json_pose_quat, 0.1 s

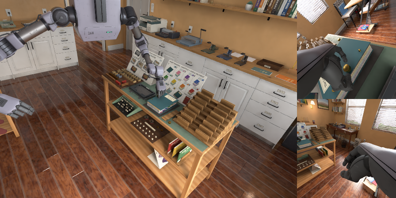R 419 -479 307, -19 49 -85, 81 57 15, 14, tips 15 32 125, 22 62 125, 5 61 126, -11 40 66, -27 37 60. L 263 404 57, 0 0 -100, -97 26 0, 20, tips 15 -22 108, 23 -72 109, 5 -43 71, -12 -42 62, -27 -39 57. Base. Camera 1247 -357 867, -68 46 -56, 51 86 8
{"right": {"position": [0.419, -0.479, 0.307], "rotation": [0.201, -0.427, -0.862, -0.186], "gripper": 0.014, "thumb": [0.015, 0.032, 0.125], "index": [0.022, 0.062, 0.125], "middle": [0.005, 0.061, 0.126], "ring": [-0.011, 0.040, 0.066], "little": [-0.027, 0.037, 0.060]}, "left": {"position": [0.263, 0.404, 0.057], "rotation": [0.001, 0.608, -0.794, -0.002], "gripper": 0.020, "thumb": [0.015, -0.022, 0.108], "index": [0.023, -0.072, 0.109], "middle": [0.005, -0.043, 0.071], "ring": [-0.012, -0.042, 0.062], "little": [-0.027, -0.039, 0.057]}, "base": [0.000, 0.000, 0.000]}

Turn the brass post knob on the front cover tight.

{"right": {"position": [0.420, -0.479, 0.307], "index": [0.022, 0.062, 0.126], "ring": [-0.012, 0.040, 0.066]}, "left": {"position": [0.263, 0.404, 0.056], "rotation": [-0.002, 0.759, -0.651, -0.003], "index": [0.023, -0.071, 0.110], "middle": [0.005, -0.044, 0.074], "ring": [-0.012, -0.040, 0.065], "little": [-0.027, -0.038, 0.059]}}
